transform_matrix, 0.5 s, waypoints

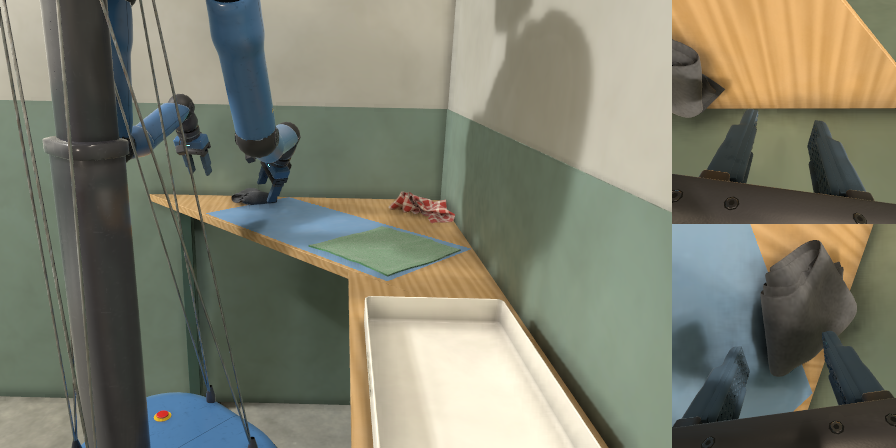R 519 175 852, 14 55 -82, 21 80 57, 68. L 409 368 902, 38 18 -91, -43 90 0, 47. Base. Camera -634 -1099 1241, 73 62 -28, 65 -76 2
right matrix: -0.967 0.212 0.143 0.519 0.255 0.795 0.550 0.175 0.003 0.568 -0.823 0.852; gripper: 0.068
left matrix: -0.820 -0.429 0.380 0.409 -0.389 0.903 0.181 0.368 -0.421 0.001 -0.907 0.902; gripper: 0.047
base: 0.000 0.000 0.000

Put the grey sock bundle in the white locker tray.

right matrix: -0.967 0.208 0.150 0.522 0.256 0.793 0.553 0.190 -0.004 0.573 -0.820 0.832; gripper: 0.054
left matrix: -0.820 -0.429 0.380 0.409 -0.389 0.903 0.181 0.368 -0.421 0.000 -0.907 0.902
